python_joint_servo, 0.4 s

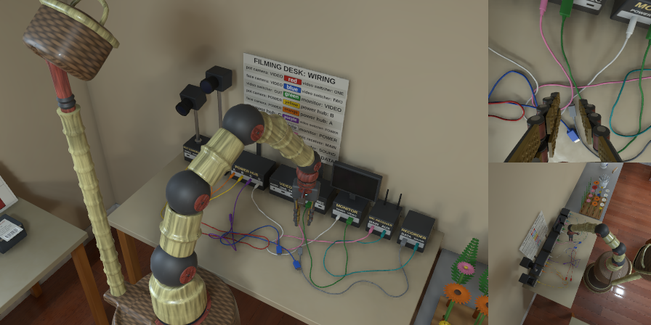R joints 14 19 31 90 1 39 -32, 589 -138 981, 1 0 -100, 29 -96 0, 29. Torso joints 296. Base. Camera -596 -626 2271, 66 41 -63, 52 -85 -1
arm.servo_j([0.247, 0.327, 0.542, 1.573, 0.012, 0.686, -0.551])
arm.gripper.move(0.029)
torso.move(0.296)
base.move(0.000, 0.000, 0.000)

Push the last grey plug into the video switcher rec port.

arm.servo_j([0.309, 0.250, 0.583, 1.676, 0.005, 0.630, -0.738])
